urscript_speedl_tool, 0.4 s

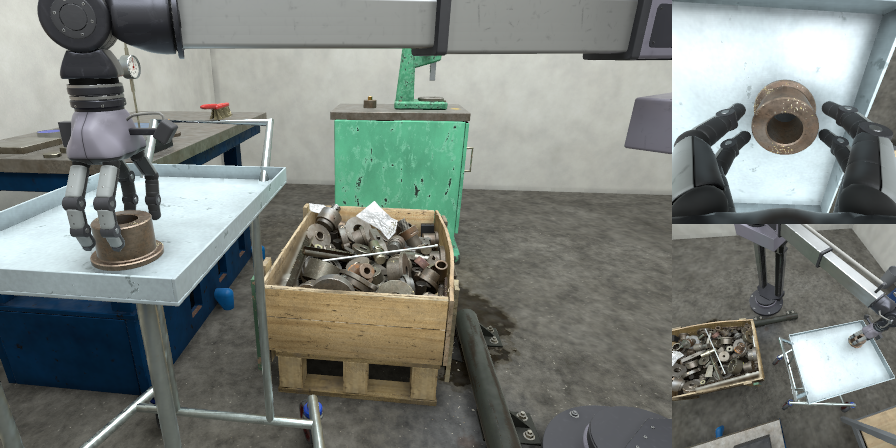R -284 206 534, 0 100 0, -5 0 -100, 85, tips 19 -51 147, 18 51 147, -18 51 147, -18 -50 146. Camera 868, 0 36 93, 100 1 0

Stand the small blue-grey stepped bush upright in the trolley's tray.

speedl(in_tool([0.001, 0.000, -0.076, 0.00, 0.00, 0.00]), a=5)
rq_move(84)
set_thumb([0.000, 0.000, 0.000])
set_index([0.000, 0.000, 0.000])
set_middle([0.000, 0.000, 0.000])
set_ring([0.000, 0.000, 0.000])
